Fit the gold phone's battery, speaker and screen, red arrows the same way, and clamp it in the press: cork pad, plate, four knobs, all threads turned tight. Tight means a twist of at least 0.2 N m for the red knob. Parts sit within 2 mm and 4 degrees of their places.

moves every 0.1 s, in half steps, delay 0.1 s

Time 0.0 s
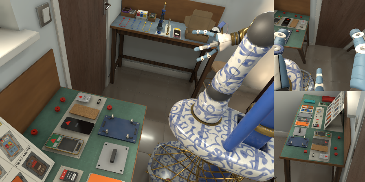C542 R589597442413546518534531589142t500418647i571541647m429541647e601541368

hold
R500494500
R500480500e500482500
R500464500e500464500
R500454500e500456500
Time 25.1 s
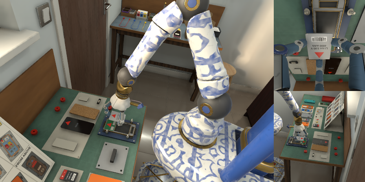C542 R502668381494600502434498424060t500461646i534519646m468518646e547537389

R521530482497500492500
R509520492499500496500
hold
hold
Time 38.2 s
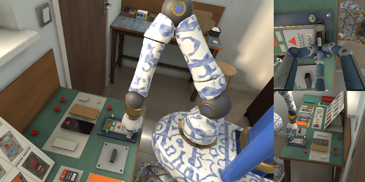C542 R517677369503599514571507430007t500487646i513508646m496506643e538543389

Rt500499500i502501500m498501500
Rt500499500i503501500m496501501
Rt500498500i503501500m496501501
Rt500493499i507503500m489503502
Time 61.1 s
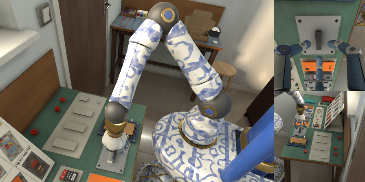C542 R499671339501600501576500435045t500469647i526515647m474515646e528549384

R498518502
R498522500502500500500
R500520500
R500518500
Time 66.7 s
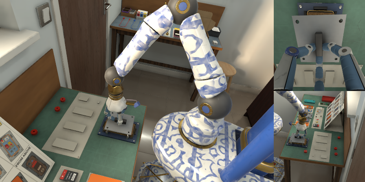C542 R501667379512599500434508425018t500484647i513507646m482510645e541543393

R500506500502502498500t501517491
R502508500t501517490i484482486
R500512500t501517491
R500512500t501517491m506495497
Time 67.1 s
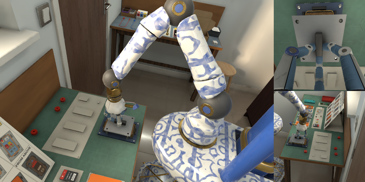C542 R501669378514599501433510427018t500484646i513507646m482510645e540543393

R500510500t501517491
R500508500t501517491
R500508500t502517491
R502506500t502517491
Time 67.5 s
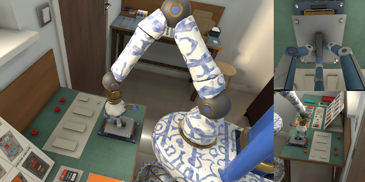C542 R500672378514599501433510427018t500484646i513507646m482510645e538545393

R502502500t502517491m505495498
Rt502517491
R500500500t502517491
Rt502517491
Rt502517491i484483487
Rt501513493i487487490m504497498
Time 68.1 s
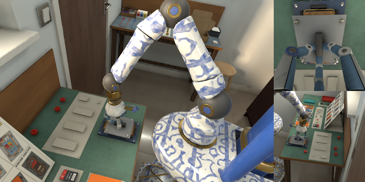C542 R501673378514599502433510426018t500484646i513507646m482510645e538546393

Rt500505498i496495497m501499499
Rt500499500i501500500m499500500
Rt500499500i501500500m499501500
Rt500498500i501500500m498501500
Rt500498499i502501499m498501500
Rt500493500i507503500m495503501
Rt500487500i514508500m490506501
R500500500t500489500i511507500
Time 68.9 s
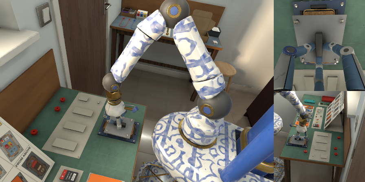C542 R501673378514599501433510427029t500478646i518510646m478512645e538546393

Ri506505501m495504501
hold
Rm498502501
R500500500
R500494500m497502502
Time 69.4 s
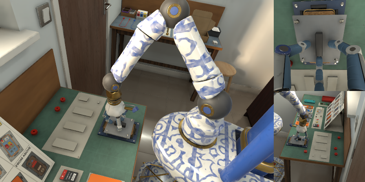C542 R501673378514599501433510427047t500469646i527516647m472516646e538546393

R500486500m497502502
R500476500m500500501
R500470500m503498499
R500480500
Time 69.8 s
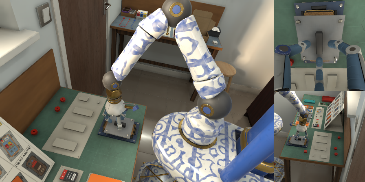C542 R501670378514599502433510426049t500469646i527516647m470518648e539544393

hold
hold
R492496503501502504500t500502500i497498499m502499500
R485494509501502508500t500504500m504498500
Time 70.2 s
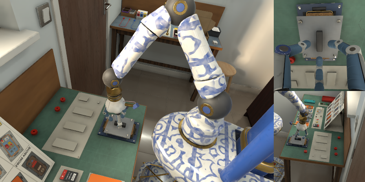C542 R501668378514599502433510427046t500469646i527516647m473516646e541543392

R476494514505504515500m504498500
R463496521508508523500t500501499i497498499m503499499
R450498527510510535500t500505499i492495498m507496498
R439498533511512543500t500500501i500499500m501499500
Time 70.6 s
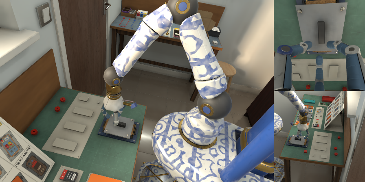C542 R495667381503600504429505429039t500472646i524514646m476514646e542541390

R428498539512514547500t500503500i497498499m504497499
R416500545512516545500t500499501i503502501m498501501e464494431
R412500544506516535500e454510445
R410500546500516524500
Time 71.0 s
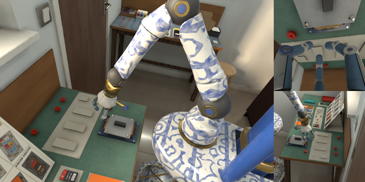C542 R476667391469594515423485438033t500474646i521512645m479512646e536539378

R407500549498516514500
R405500551495516507500
R406502553491516497500
R406504553488516492500
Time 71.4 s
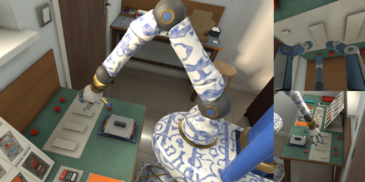C542 R456667401464592516418477448036t500474647i523513646m478513646e531551392

R405508551485518486500
R407512547485516484500
R416516543487514486500
R427518537490514490500
